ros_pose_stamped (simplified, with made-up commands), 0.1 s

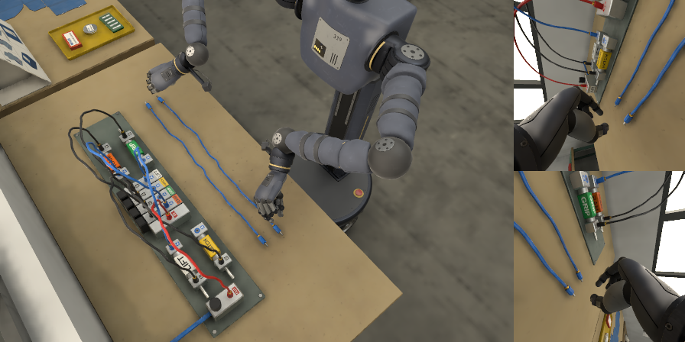R 525 -386 84, 8 -62 -78, 100 8 3, 7, tips 15 31 124, 16 63 126, 6 43 74, -10 40 66, -21 40 59. L 524 247 83, 6 62 -78, -100 6 -3, 7, tips 15 -31 124, 16 -63 125, 6 -43 74, -10 -40 66, -22 -39 59. Base. Camera 906 605 1155, -35 -40 -85, -78 63 2
right_pose: {position: {x: 0.5247, y: -0.3859, z: 0.0838}, orientation: {x: 0.642, y: 0.691, z: -0.216, w: 0.255}}
right_gripper: {position: 0.0072}
right_thumb: {thumb_x: 0.0148, thumb_y: 0.0308, thumb_z: 0.1243}
right_index: {index_x: 0.0156, index_y: 0.0627, index_z: 0.1255}
right_middle: {middle_x: 0.0062, middle_y: 0.0433, middle_z: 0.0741}
right_ring: {ring_x: -0.0100, ring_y: 0.0404, ring_z: 0.0662}
right_little: {little_x: -0.0211, little_y: 0.0397, little_z: 0.0591}
left_pose: {position: {x: 0.5241, y: 0.2465, z: 0.0834}, orientation: {x: -0.650, y: 0.684, z: 0.219, w: 0.250}}
left_gripper: {position: 0.0075}
left_thumb: {thumb_x: 0.0155, thumb_y: -0.0307, thumb_z: 0.1241}
left_index: {index_x: 0.0157, index_y: -0.0630, index_z: 0.1254}
left_middle: {middle_x: 0.0064, middle_y: -0.0434, middle_z: 0.0741}
left_ring: {ring_x: -0.0101, ring_y: -0.0399, ring_z: 0.0659}
left_little: {little_x: -0.0215, little_y: -0.0387, little_z: 0.0594}
base: {forward: 0.0000, left: 0.0000, turn_left: 0.000}

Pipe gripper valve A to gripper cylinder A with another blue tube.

right_pose: {position: {x: 0.5227, y: -0.3899, z: 0.0808}, orientation: {x: 0.636, y: 0.691, z: -0.224, w: 0.259}}
right_gripper: {position: 0.0071}
right_thumb: {thumb_x: 0.0148, thumb_y: 0.0309, thumb_z: 0.1243}
right_index: {index_x: 0.0154, index_y: 0.0633, index_z: 0.1254}
right_middle: {middle_x: 0.0061, middle_y: 0.0434, middle_z: 0.0742}
right_little: {little_x: -0.0208, little_y: 0.0397, little_z: 0.0591}
left_pose: {position: {x: 0.5216, y: 0.2490, z: 0.0805}, orientation: {x: -0.642, y: 0.686, z: 0.224, w: 0.257}}
left_gripper: {position: 0.0074}
left_thumb: {thumb_x: 0.0159, thumb_y: -0.0304, thumb_z: 0.1241}
left_index: {index_x: 0.0156, index_y: -0.0627, index_z: 0.1253}
left_middle: {middle_x: 0.0064, middle_y: -0.0434, middle_z: 0.0742}
left_ring: {ring_x: -0.0102, ring_y: -0.0398, ring_z: 0.0658}
left_little: {little_x: -0.0213, little_y: -0.0388, little_z: 0.0595}
